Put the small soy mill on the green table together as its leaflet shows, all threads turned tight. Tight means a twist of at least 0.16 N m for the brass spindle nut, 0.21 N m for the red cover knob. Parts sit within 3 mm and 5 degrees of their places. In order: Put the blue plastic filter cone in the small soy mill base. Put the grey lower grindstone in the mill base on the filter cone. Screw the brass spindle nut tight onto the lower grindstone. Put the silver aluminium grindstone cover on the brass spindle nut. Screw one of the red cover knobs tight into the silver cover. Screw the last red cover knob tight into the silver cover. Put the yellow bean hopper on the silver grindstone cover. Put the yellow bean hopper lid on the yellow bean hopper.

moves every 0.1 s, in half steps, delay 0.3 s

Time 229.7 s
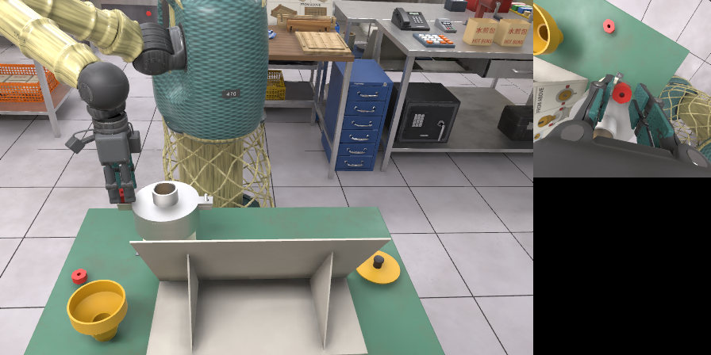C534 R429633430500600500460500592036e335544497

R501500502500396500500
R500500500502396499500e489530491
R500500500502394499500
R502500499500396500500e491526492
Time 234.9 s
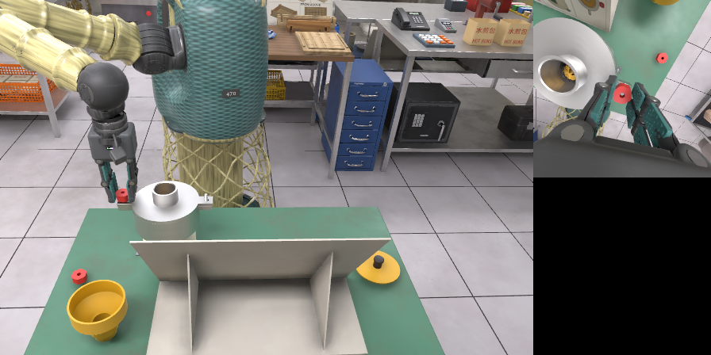C534 R429633430500600500400500506027e331553495

R503498501499604503500
R503498501498604501500e515470508
R503498501500604500500
R501498502500604500500e518468509
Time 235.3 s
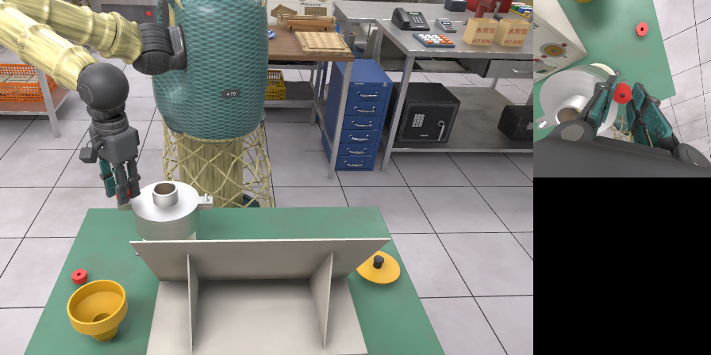C534 R429633430500600500434500575027e334547496

R501498502500574500500
R501498502500532500500
hold
hold
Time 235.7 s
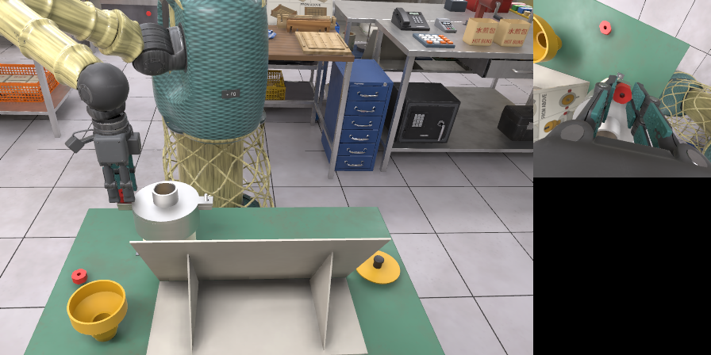C534 R430633430500600500498500600027e337540498

R501498502501498502510
R501498502501498502509
hold
hold
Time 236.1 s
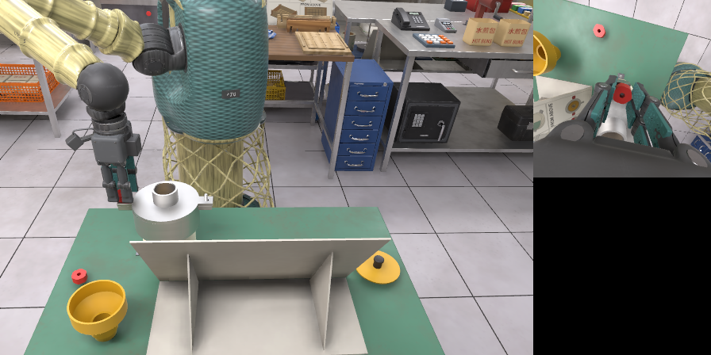C534 R430633430500600500501500600028e337540498

R502500499500486500500
R502500499500448500500e486522494
R500498500500412500500
R500500500499396498500e479538492
